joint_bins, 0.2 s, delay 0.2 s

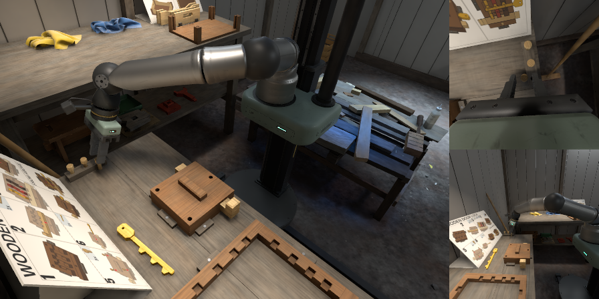R joints 152 -69 106 88 85 63 125, 687 -136 54, 35 -3 -94, -9 -100 0, 34. Torso joints 482. Base. Camera 911 508 622, -58 -49 -66, -68 73 6

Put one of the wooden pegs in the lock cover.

128 128 128 128 128 128 128 78 128 128 128 128
